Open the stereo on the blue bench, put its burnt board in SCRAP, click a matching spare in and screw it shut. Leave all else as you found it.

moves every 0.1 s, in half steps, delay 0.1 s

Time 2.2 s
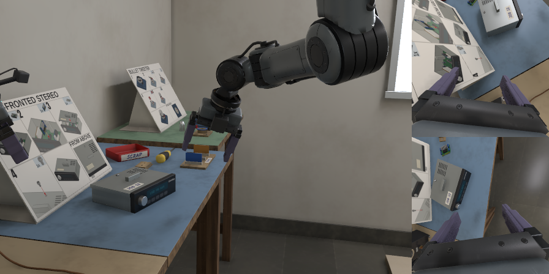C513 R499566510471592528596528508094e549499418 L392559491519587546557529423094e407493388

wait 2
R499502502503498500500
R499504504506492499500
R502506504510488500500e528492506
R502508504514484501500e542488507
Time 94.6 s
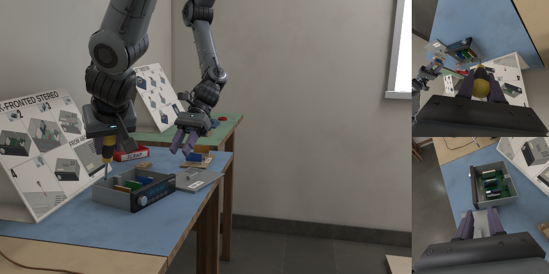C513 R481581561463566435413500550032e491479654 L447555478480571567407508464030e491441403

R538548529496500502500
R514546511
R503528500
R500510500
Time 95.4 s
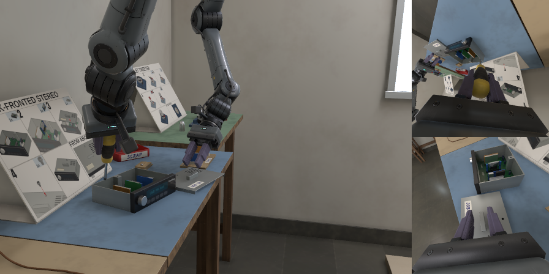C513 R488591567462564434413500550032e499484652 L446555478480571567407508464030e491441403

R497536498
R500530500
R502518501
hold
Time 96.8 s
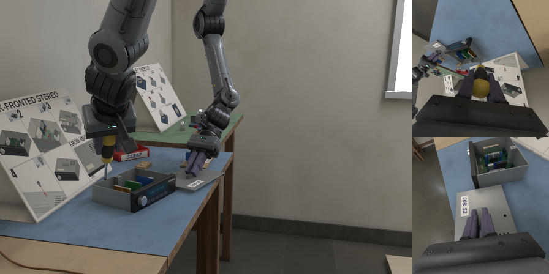C513 R488596566462564433413500550011e501487648 L447555478480571567407508464030e491441403

R476414482e468458539
R450442460e458478509
R427476440
R418492429
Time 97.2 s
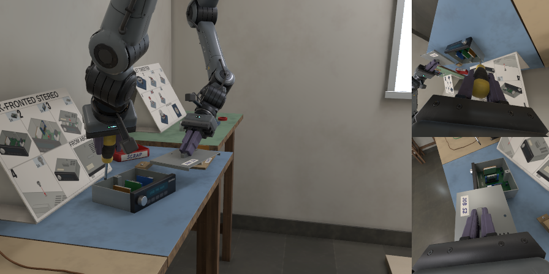C513 R482581562462565434413500550011e494479655 L447555478480571567407508464030e491441403

R416498432
R416500435
R418500433
R421500436
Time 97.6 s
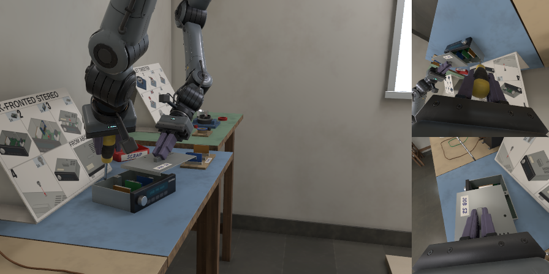C513 R464580547462564433413500550011e484481646 L446555478480571567407508464030e491441403

R429504444
R454518465
R479528484500502500500
R496520495
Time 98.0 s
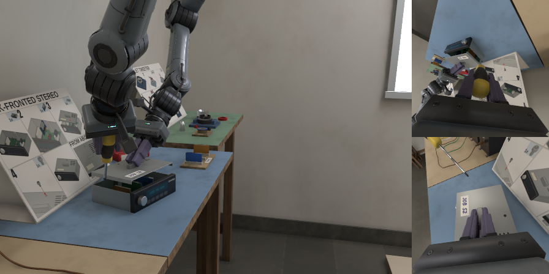C513 R449582534462564433413500550011e478484635 L446555478480571567407508464030e491441403

hold
R499500502
R499500502
hold
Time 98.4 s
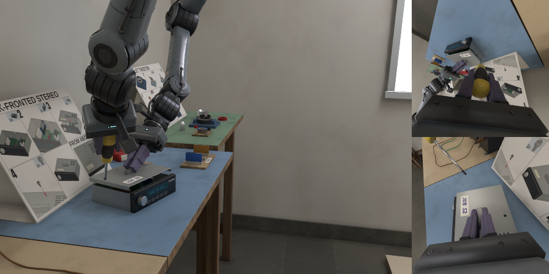C513 R448584534461564434414500551011e479485632 L446555478480571567407508464030e491441403

R502504501
R502508501
R502508501
R500506500
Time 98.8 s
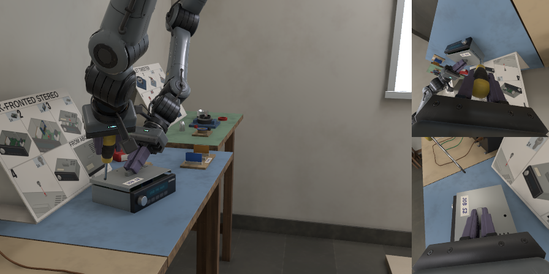C513 R448586534461564434414500551011e479486632 L447555478480571567407508464030e491441403

R500508500
R500508500500498500500
R500508500
R499508502
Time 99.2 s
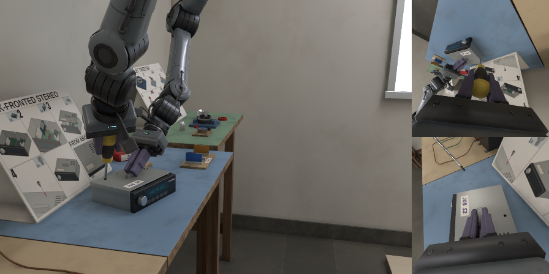C513 R448588534462564433413500550011e479486631 L447555478480571567407508464030e491441403

R503508500
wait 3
R500502500500500500517
hold
hold
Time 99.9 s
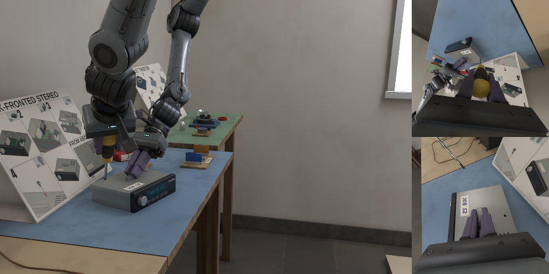C513 R449589534462564433413500550011e480487630 L446555478480571567407508464030e491441403

hold
hold
hold
hold
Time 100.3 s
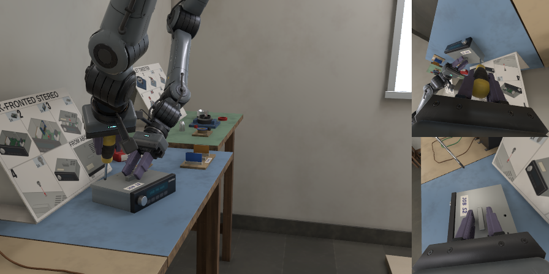C513 R449589534462564433413500550028e480487630 L447555478480571567407508464030e491441403

hold
R500484500
R500456503503500500500
R499452532512496497494e468456549
R499470572527490490500
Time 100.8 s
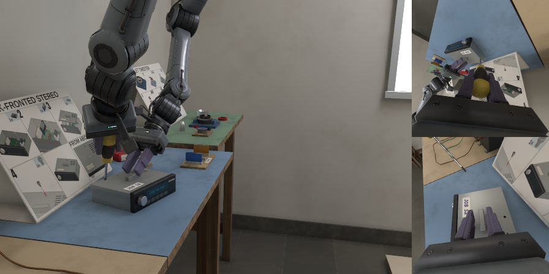C513 R449585534462565434413500550028e478485633 L447555478480571567407508464030e491441403

R496490602539484484500
R499506614543482482500
R500512617544482481500
R501512618546482482500
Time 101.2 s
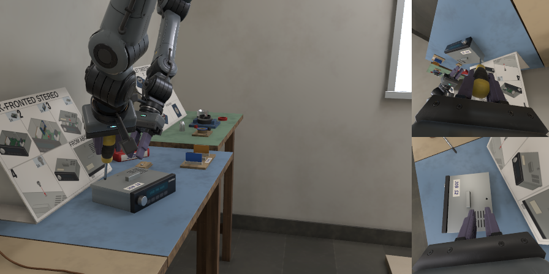C513 R448581554475583450409496540022e470471645 L446555478480571567407508464030e491441403

R498510619546482482500
R499510622546482482500
R498520616543484482500
R499540602539486484500
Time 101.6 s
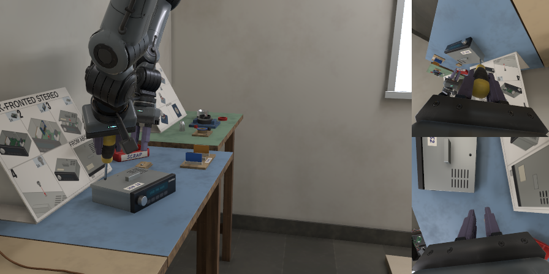C513 R448583580491597479403497526022e464462648 L446555478480571567407508464030e491441403

R499554572528490489500
R501558536515494494500
R500542513507498498500
R500518503
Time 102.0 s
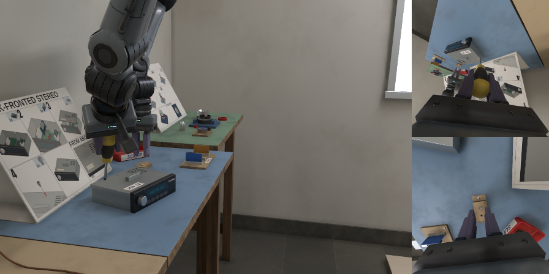C513 R447594596500600499402500518022e461464641 L446555478480571567407508464030e491441403

R499504502
hold
hold
R501512498500500500497
